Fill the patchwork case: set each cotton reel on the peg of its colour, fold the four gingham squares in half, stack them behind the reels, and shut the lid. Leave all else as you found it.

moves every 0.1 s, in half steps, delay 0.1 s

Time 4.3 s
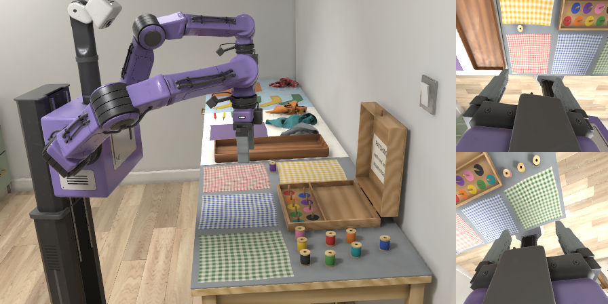C519 R505612568500600500484500401094e433564526 L510599702500600500484500401094e433539668

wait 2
R501502498500502500500
R504504497499504497500
R508508497498510495500
R513512496496514489500
R516516495497518487500
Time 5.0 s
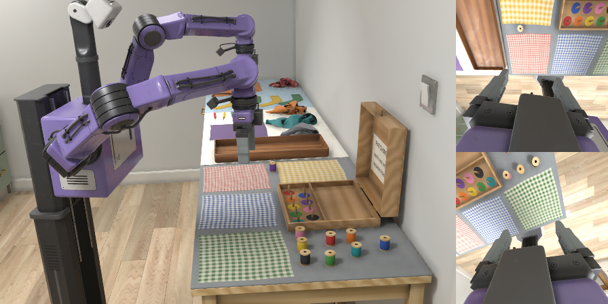C519 R506613568502600499480500402094e433564525 L510599701500600500484500401094e433539668

R521520493497522483500
R524522492498526481500
R528524494498530477500
R532524494500534473500
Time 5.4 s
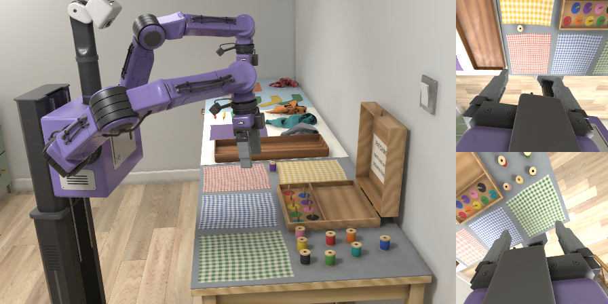C519 R510617567511599497468501405094e432566524 L510599701500600500484500401094e433539668

R535524497504538470500
R538524501508540466500
R539522506514542464500
R541520512517544462500
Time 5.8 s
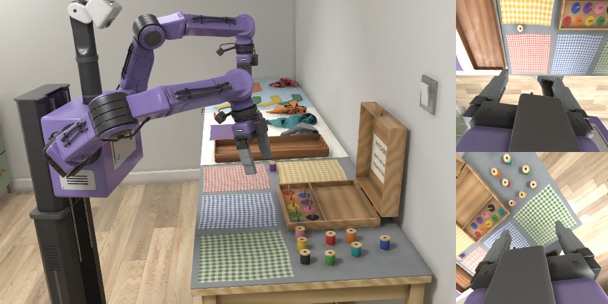C519 R515620567527596496450510414094e432569520 L510599702500600500484500401094e433539668

R540518518522544460500
R538512526531544457500
R537508534539544457500
R530502542548542457500e487532469
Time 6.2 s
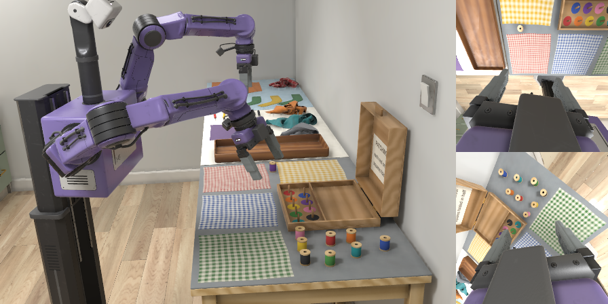C519 R521623569544590499437530428094e431572518 L510599702500600500484500401094e433539668

R526496551555540458500e486528470
R522486558563536460500e483526471
R520472564568528458500e481528470
R521450564573518452500e475526470
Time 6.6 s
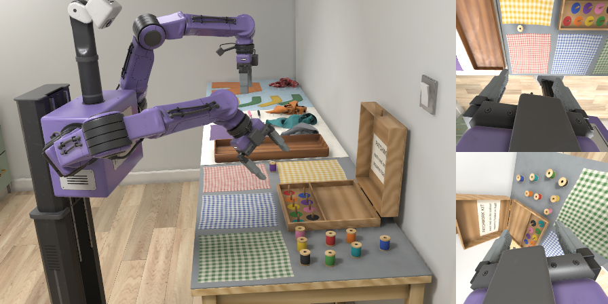C519 R525622578566574513436565459094e429577512 L510599702500600500484500401094e433539668

R525418562572502442500e468522466
R522390558565484434500e463516468
R506374555551464429500e458512468
R480378557539448432500e456506471
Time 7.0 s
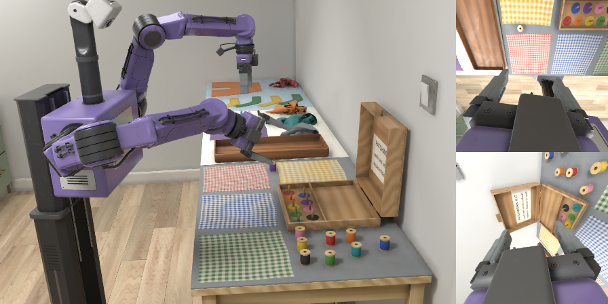C519 R529607587584541537462591486094e424580508 L510599701500600500484500401094e433540668

R448398559525436441500e454504472
R418428562513426453500e454502475
R392468560501420467500e456508476
R374508551487418482500e458510477
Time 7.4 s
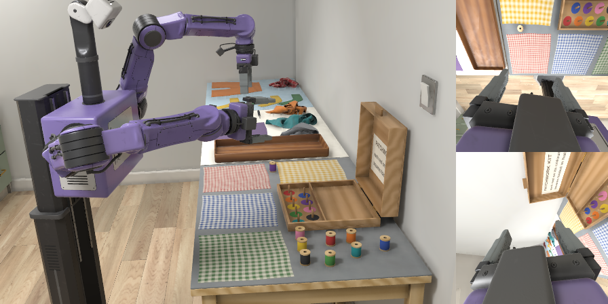C519 R519594596573512568494599489094e417580504 L510599702500600500484500401094e433540668

R361548535475418496500e458512477
R357582513461424507500e459510479
R360610488449432517500e460510482
R369630463439440523500e462510483
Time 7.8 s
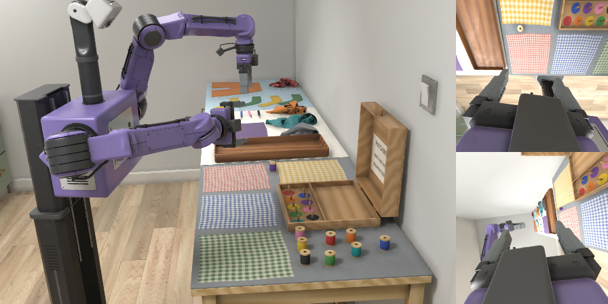C519 R501601601544521587502597476094e412582501 L510599702500600500484500401094e433539668

R380640435431450526500e463514484
R394644413425460529500e467512486
R409640392420472529500e470510489
R424632375419482528500e471510490
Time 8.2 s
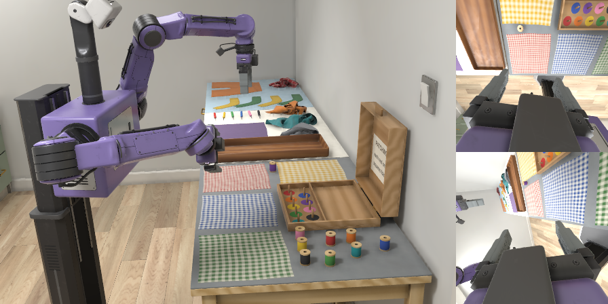C519 R480624590513559580500580441094e405585498 L510599701500600500484500401094e433539668

R439620364419490524500e473510491
R450604359422496521500e477508493
R462586358424502518500e479510492
R471568362428506513500e483510494
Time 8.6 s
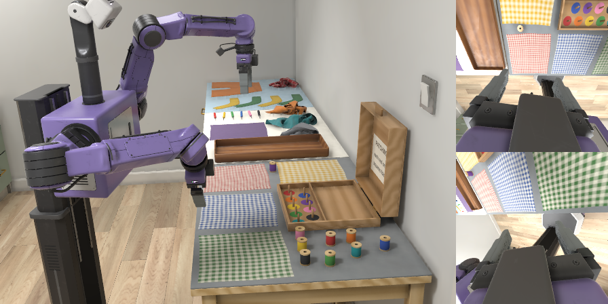C519 R472640572503584554496554416094e401586496 L510599702500600500484500401094e433540668

R479554368433510509500e484506496
R484540380441510506500e486504497
R489528394446510504500e488506496
R492518409456510503500
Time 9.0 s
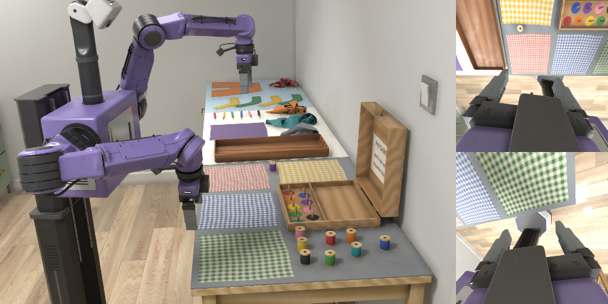C519 R469648552500597523490522403094e398588495 L510599701500600500484500401094e433540668

R495512426463508502500
R497508443473506500500
R499504462480504499500
R500502478
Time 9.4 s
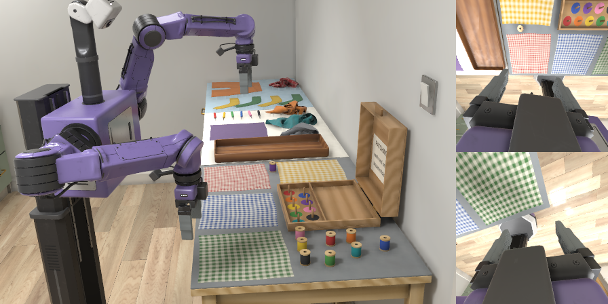C519 R468651540500600503485503401094e397589495 L510599701500600500484500401094e433539668

hold
hold
hold
hold
B502500501
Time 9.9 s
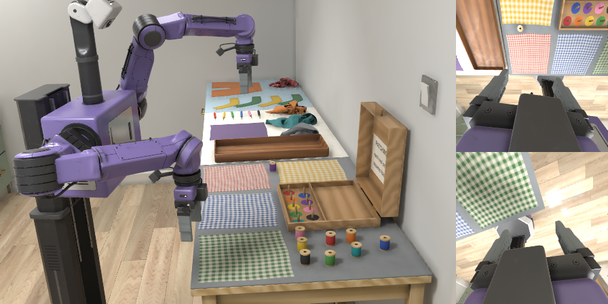C519 R468651539500600500485500401094e397589495 L510599701500600500484500401094e433540668

B509500504
B522500509
B536501516
B549501522
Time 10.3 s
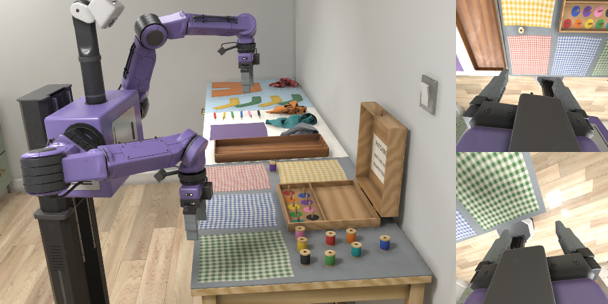C519 R476650540501600500487500401094e407589494 L514598703501600500487500401094e439539668

L510506503 B558501525
B564501526
L499500502 B566502529
B565502529
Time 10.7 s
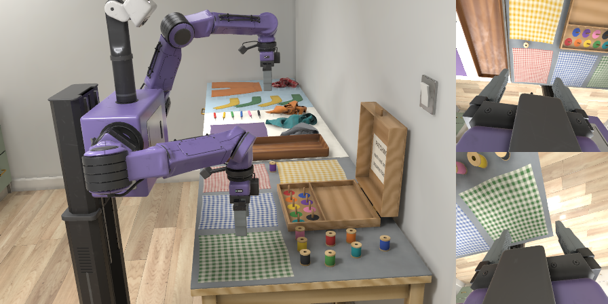C519 R505651544500600500493500400094e432589493 L532599709500600500493500400094e455539669

B560501525
R499498502 B552501520
B540501517
R494496499 L495496497 B527501513
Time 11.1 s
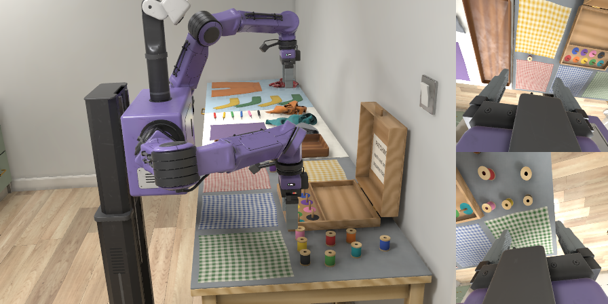C519 R536651550500600500501500400094e473589495 L551599718500600500501500400094e480539672

B512500505
hold
hold
hold
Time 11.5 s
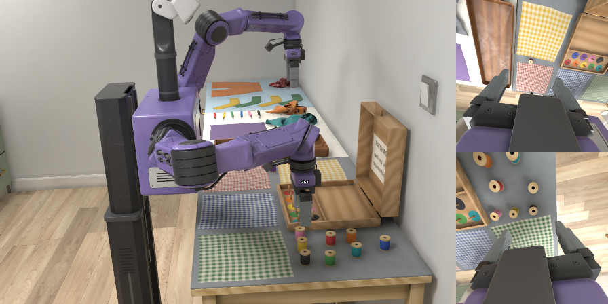C519 R539650551500600500502500400094e477589496 L552599719500600500501500400094e483539672

hold
hold
hold
hold
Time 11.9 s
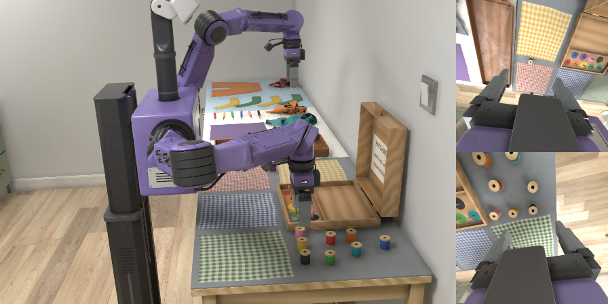C519 R539651551500600500502500400094e476589496 L553599719500600500501500400094e483539672

hold
hold
hold
hold
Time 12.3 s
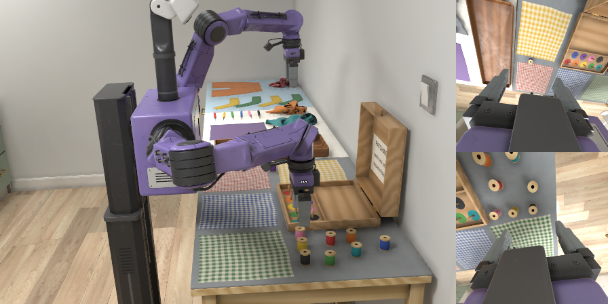C519 R539650551500600500502500400094e476589496 L552599719500600500501500400094e482539672

hold
R500508500500500500460
R501518498500500500460
R504534497500500500460
R506546496500500500480
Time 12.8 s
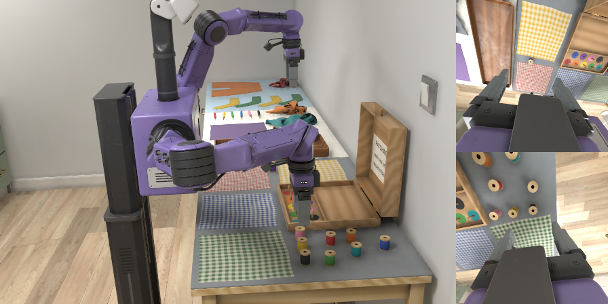C519 R539652551500600500502500400054e477589496 L552599719500600500502500400094e482539672

R506560496
R506570496
R506576496
R504578496
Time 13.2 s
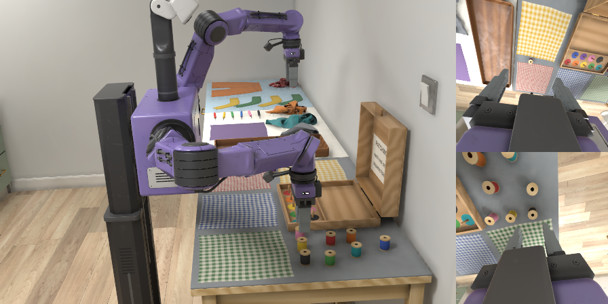C519 R540661551500600500502500400044e479590496 L552599719500600500502500400094e482539672

R504578496
R504578497
R504572497e521516506
R501566498
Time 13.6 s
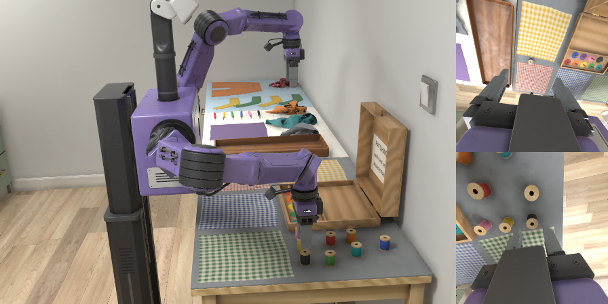C519 R541673550500600500502500400044e482592497 L552599719500600500501500400094e482539672

R500554500
R500544500
R500532500
R500524500
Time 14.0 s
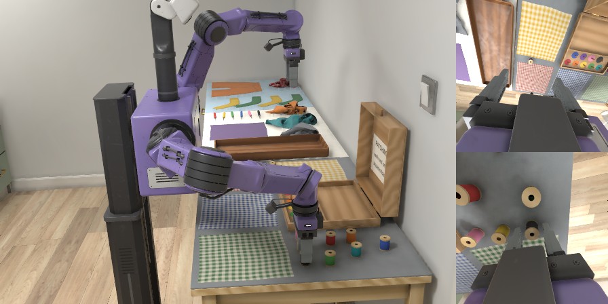C519 R541682550500600500502500400044e485594498 L552599719500600500501500400094e482540672

hold
hold
hold
hold
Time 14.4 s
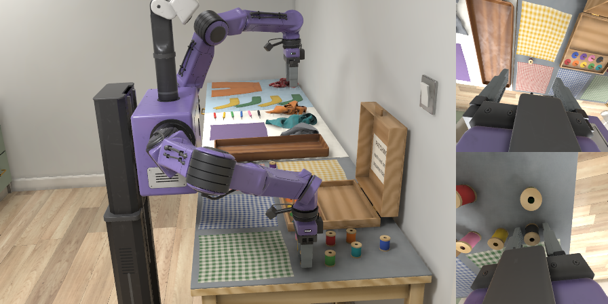C519 R541684550500600500502500400044e485594498 L552599719500600500501500400094e482540672

R500500500500502500479
hold
hold
hold
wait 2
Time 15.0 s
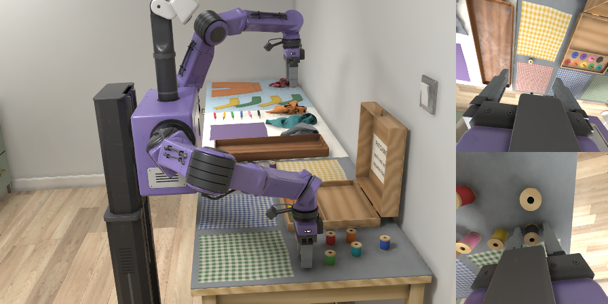C519 R541684550500600500501500400044e485594498 L552599719500600500501500400094e482540672

hold
hold
R499500502500500500496
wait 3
R500490500
R500478500
R500460500
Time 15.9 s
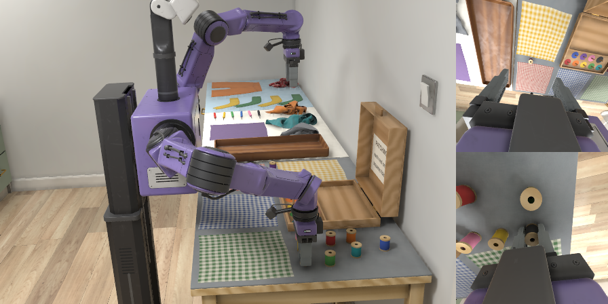C519 R541684550500600500501500400026e485594498 L552599719500600500501500400094e482540672

R500442500
R501420503
R503406513499498502500e486480497
R509418540
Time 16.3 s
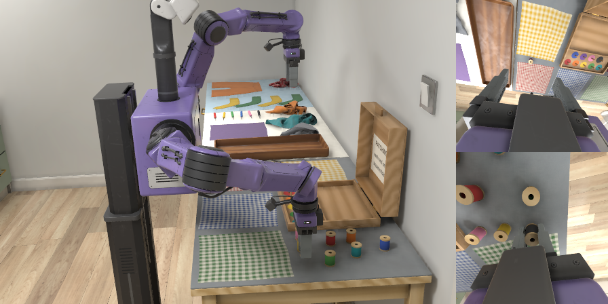C519 R541676550500600500501500400026e483592497 L552599719500600500501500400094e482540672

R516440571
R523468597
R527486610500500500500e589448567
R528496617e590458574
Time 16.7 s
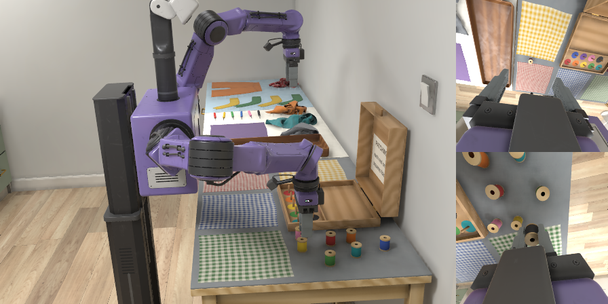C519 R544665560499600499502499400026e491584504 L552599719500600500502500400094e482540672

R527500619e587466580
R526500618e583474584
R525500620e578478589
R527500621e574484593
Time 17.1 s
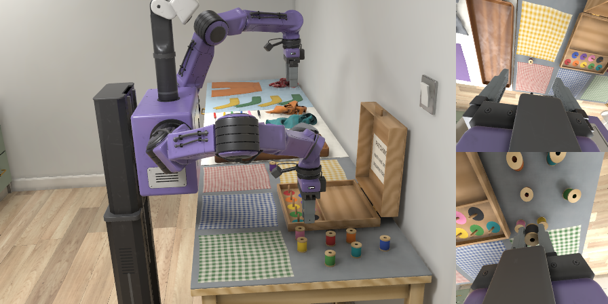C519 R547665576499600499502499400026e501579513 L552599719500600500501500400094e482540672

R527500621e569488595
R527502616e561494596
R526502609e553498591
R524502599e544502582
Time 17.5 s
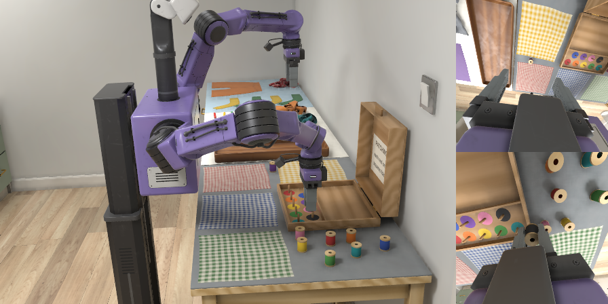C519 R551665594499600499502499400026e512577528 L552599719500600500502500400094e482539672

R519504586e535504573
R516512566e528510556
R511522546e521514542
R507526526e514516525
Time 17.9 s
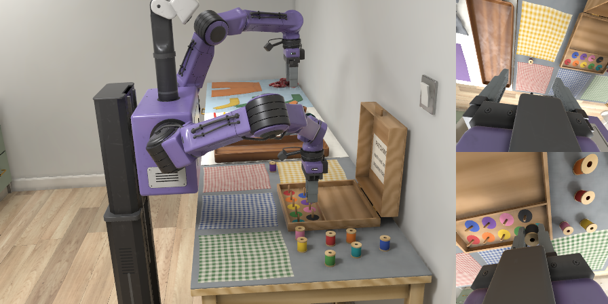C519 R554666608499600499502500400026e519577540 L552599719500600500501500400094e482539672

R504522513e509512513
R502516505
hold
hold
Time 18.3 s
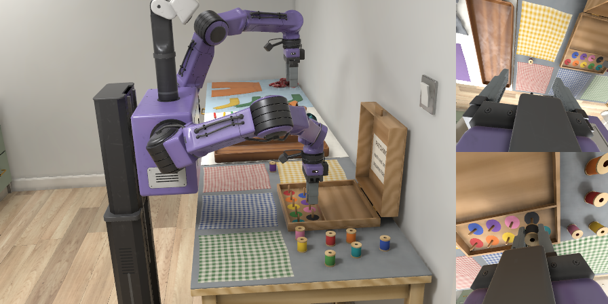C519 R555669611500600500502500400026e521580543 L552599719500600500501500400094e482540672

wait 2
R499502497
R499504497
R501508498
R501512498
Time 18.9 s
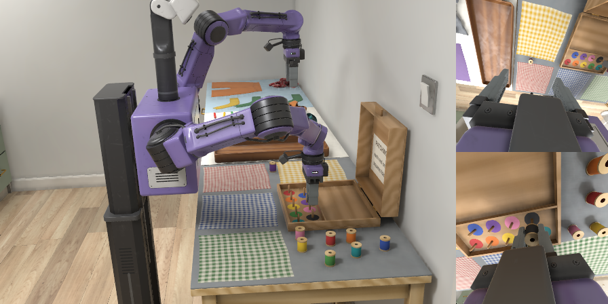C519 R555670611500600500502500400026e521580543 L552599719500600500502500400094e482540672

R501514498
R501516498
R500516500
R500516500
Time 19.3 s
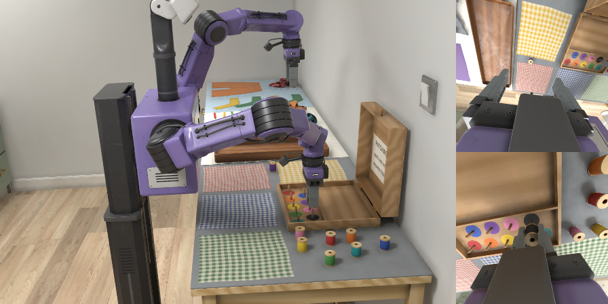C519 R556672611500600500502500400026e521581544 L552599719500600500502500400094e482540672

R500516500
R500516500
R500516500
R500514500
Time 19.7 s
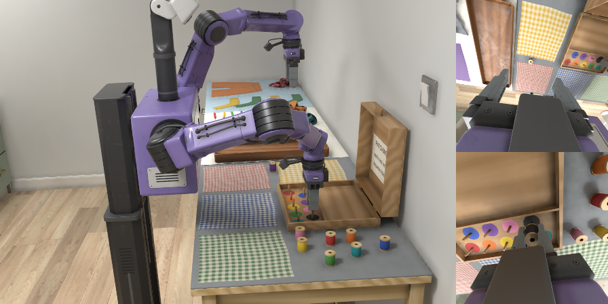C519 R556675611500600500502500400026e522582544 L552599719500600500501500400094e482540672

R500514500
R500516500
R500516500e504512500
R498516499e504514500
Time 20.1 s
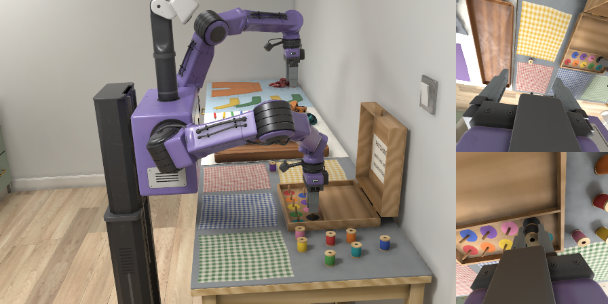C519 R556677611500600500502500400026e522583545 L552599719500600500501500400094e482539672

R500516500
R500516500
R500516500
R500516500
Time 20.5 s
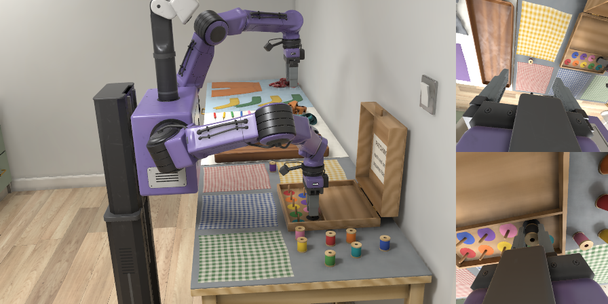C519 R556679611500600500502500400026e523585545 L552599719500600500501500400094e483539672

R500514500
hold
hold
hold
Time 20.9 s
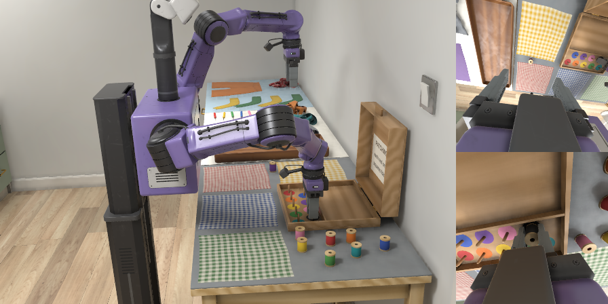C519 R556681611500600500502500400026e523586545 L552599719500600500501500400094e482539672

R500500500500500500516
hold
hold
hold
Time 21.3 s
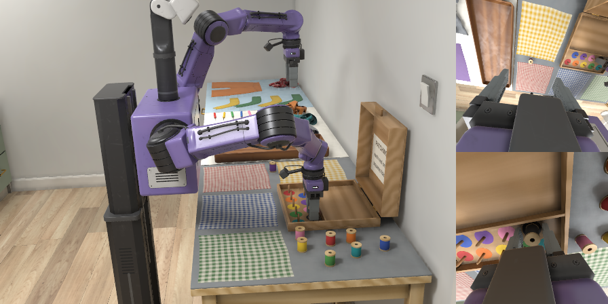C519 R556682611500600500502500400042e523586545 L552599719500600500501500400094e482539672

R498492499
R498482499
R500464500
R499448497e488474487
R492436485e481468475
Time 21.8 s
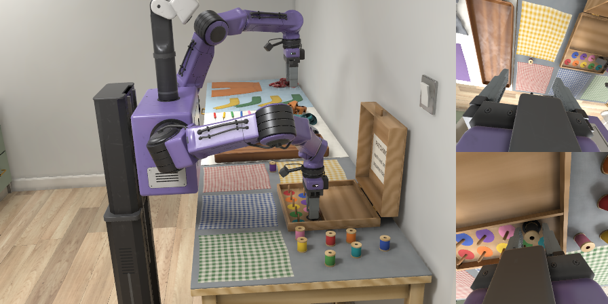C519 R556680611500600500502500400042e523584545 L552599719500600500501500400094e482539672

R483434467e472464457
R471450443e464468437
R463470423498500499500e458476423
R456488410e454486414
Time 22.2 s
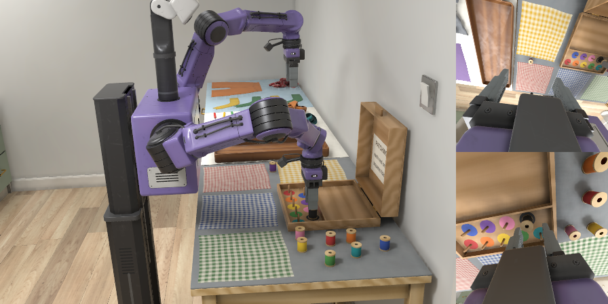C519 R554670607500600500502500400042e519579539 L552599719500600500501500400094e483540672

R454496405e448494411
R452502404500502500500e442500410
R455508408e440506414
R462526425e456516435
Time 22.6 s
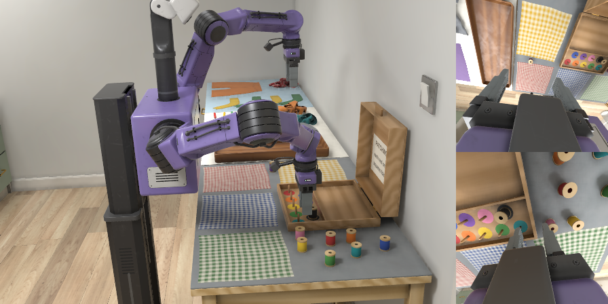C519 R546669591501600500501500400042e509578523 L552599719500600500501500400094e483540672

R473546446e478524460
R484560470e499528484
R494564486e512528499
R498558495e517528506
